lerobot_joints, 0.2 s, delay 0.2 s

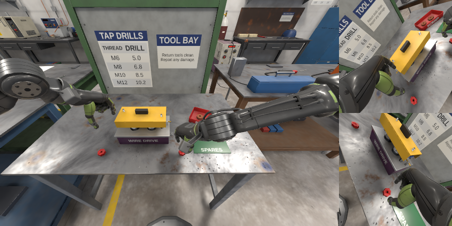R joints 124 35 -126 133 59 -44 77, 387 -56 906, 0 0 -100, 82 58 0, 30, tips 15 16 124, 15 78 125, 6 43 74, -10 40 66, -21 39 60. L joints 104 72 -80 123 89 -73 29, 425 245 1025, 1 -2 -100, -91 42 -2, 44, tips 15 -5 125, 15 -86 126, 7 -43 74, -10 -40 65, -21 -39 59. Torso joints 340. Base. Head 0 40. Camera 107 1 1318, 77 0 -64, 0 -100 0
{"right_j1.pos": 123.6, "right_j2.pos": 34.9, "right_j3.pos": -125.7, "right_j4.pos": 132.5, "right_j5.pos": 59.4, "right_j6.pos": -44.3, "right_j7.pos": 77.4, "right_grip.pos": 31, "right_thumb_x.pos": 15.0, "right_thumb_y.pos": 15.7, "right_thumb_z.pos": 124.2, "right_index_x.pos": 15.1, "right_index_y.pos": 77.8, "right_index_z.pos": 125.3, "right_middle_x.pos": 6.3, "right_middle_y.pos": 43.4, "right_middle_z.pos": 74.2, "right_ring_x.pos": -9.7, "right_ring_y.pos": 40.0, "right_ring_z.pos": 65.9, "right_little_x.pos": -20.7, "right_little_y.pos": 39.1, "right_little_z.pos": 59.5, "left_j1.pos": 103.9, "left_j2.pos": 72.3, "left_j3.pos": -80.1, "left_j4.pos": 122.8, "left_j5.pos": 88.9, "left_j6.pos": -73.0, "left_j7.pos": 28.9, "left_grip.pos": 46, "left_thumb_x.pos": 14.8, "left_thumb_y.pos": -5.3, "left_thumb_z.pos": 125.0, "left_index_x.pos": 15.3, "left_index_y.pos": -85.6, "left_index_z.pos": 125.9, "left_middle_x.pos": 6.6, "left_middle_y.pos": -43.3, "left_middle_z.pos": 74.2, "left_ring_x.pos": -9.8, "left_ring_y.pos": -40.4, "left_ring_z.pos": 65.4, "left_little_x.pos": -20.9, "left_little_y.pos": -39.0, "left_little_z.pos": 59.4, "t1.pos": 339.9, "forward.pos": 0.0, "left.pos": 0.0, "turn_left.pos": 0.0, "pan.pos": 0.0, "tilt.pos": 40.0}

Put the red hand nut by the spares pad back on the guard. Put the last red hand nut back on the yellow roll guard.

{"right_j1.pos": 122.5, "right_j2.pos": 34.7, "right_j3.pos": -125.8, "right_j4.pos": 132.4, "right_j5.pos": 58.0, "right_j6.pos": -44.5, "right_j7.pos": 78.0, "right_grip.pos": 31, "right_thumb_x.pos": 15.1, "right_thumb_y.pos": 16.3, "right_thumb_z.pos": 124.4, "right_index_x.pos": 15.1, "right_index_y.pos": 78.2, "right_index_z.pos": 125.4, "right_middle_x.pos": 6.3, "right_middle_y.pos": 43.5, "right_middle_z.pos": 74.7, "right_ring_x.pos": -9.7, "right_ring_y.pos": 40.0, "right_ring_z.pos": 66.0, "right_little_x.pos": -21.3, "right_little_y.pos": 39.1, "right_little_z.pos": 59.0, "left_j1.pos": 93.7, "left_j2.pos": 85.6, "left_j3.pos": -83.5, "left_j4.pos": 126.9, "left_j5.pos": 89.1, "left_j6.pos": -60.8, "left_j7.pos": 11.4, "left_grip.pos": 33, "left_thumb_x.pos": 14.8, "left_thumb_y.pos": -12.8, "left_thumb_z.pos": 124.5, "left_index_x.pos": 15.3, "left_index_y.pos": -77.8, "left_index_z.pos": 125.4, "left_middle_x.pos": 6.8, "left_middle_y.pos": -43.4, "left_middle_z.pos": 74.6, "left_ring_x.pos": -9.8, "left_ring_y.pos": -40.4, "left_ring_z.pos": 66.3, "left_little_x.pos": -21.4, "left_little_y.pos": -39.0, "left_little_z.pos": 59.8, "t1.pos": 339.9, "forward.pos": 0.1, "left.pos": 0.0, "turn_left.pos": 0.0, "pan.pos": 0.0, "tilt.pos": 40.0}
